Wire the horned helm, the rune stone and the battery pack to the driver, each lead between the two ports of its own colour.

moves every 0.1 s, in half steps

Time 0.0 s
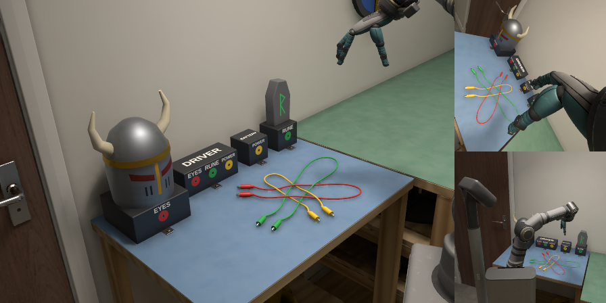C526 R572578512500600500408500539081t513490603i518589604m503590605e601551429

R498500501
B502501495
B508505483
B516510466
B524515451
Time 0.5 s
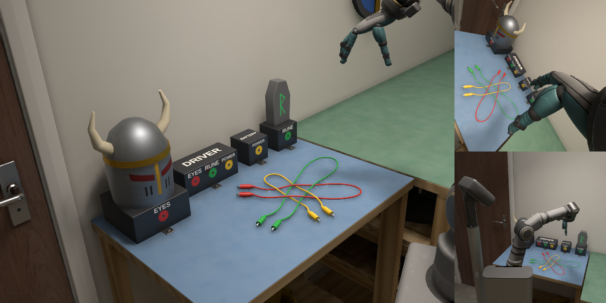C526 R574578513500600500411500545081t513490603i518589604m503590605e599551429

B530518438
B534520430
B536520426
B536520428
B532518434
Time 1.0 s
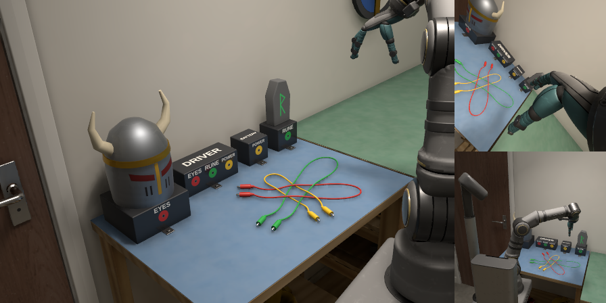C526 R581578519500600500424500565081t513490603i518589604m503590605e585551431

B527515444
B520511458
B512507475
hold
hold
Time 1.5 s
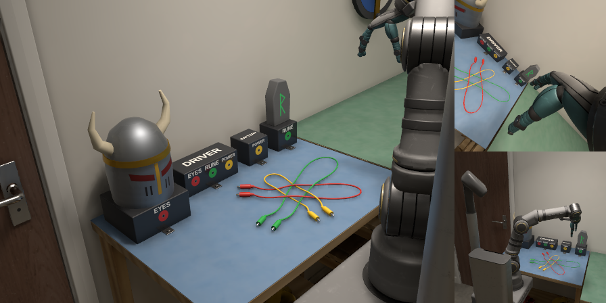C526 R585578521500600500432500573081t513490603i518589604m503590605e579551434

hold
hold
hold
hold
Ri498500500m500490501
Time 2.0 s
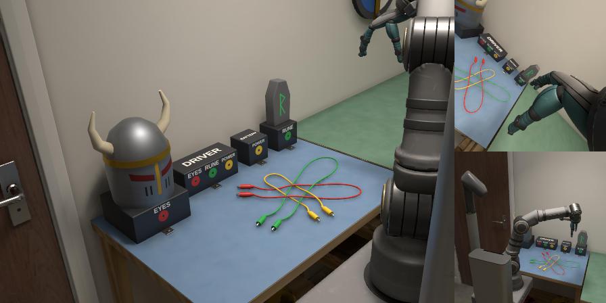C526 R585578521500600500431500573081t513490603i518589604m503590605e579551434

Ri497500500m500463490
Ri496500500m501451469
Ri497500500m502463462
Rm501483471
hold
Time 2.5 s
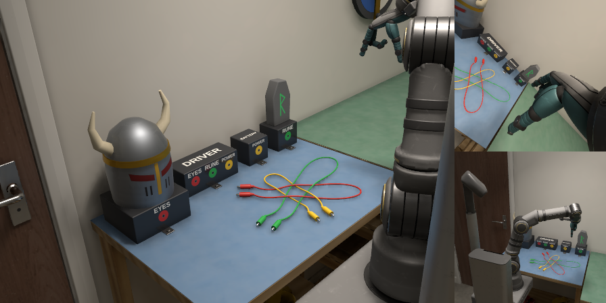C526 R585578521500600500431500573061t513490603i513589604m505537568e579551434

Rm500498494
Rm500500496
R492506500500502500500t500505501i499496501
R477520498498504501500t500509500i499491499
R453538496497510503500t500511496i500488495
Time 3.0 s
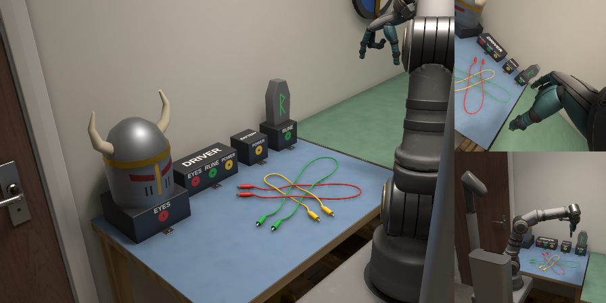C526 R584579521500600500432500574053t513494604i513584605m505537563e578551433

R428560495495514505500t500513489i500487487
R407576494495518505500t500512487i500489488
R392588492495522505500t500511490i500490492
R385594490495524505500t500511495i501490497
R385598488496526507500t501510499i501492500
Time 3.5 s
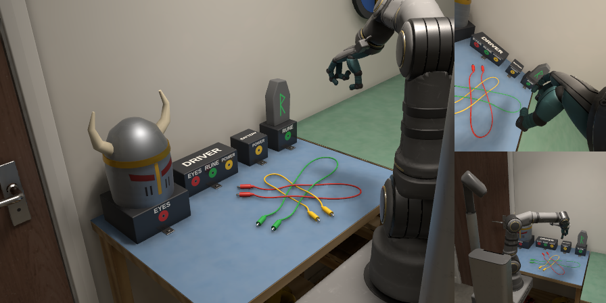C526 R564596520496600497444500583025t513513591i513564591m505537563e574549424

R385598488496526507500t501504500
R385600490496526509500i500496500
R386600492496526509500
R388602491496528509500t500501500i500498500
R388602491496530509500t500504500
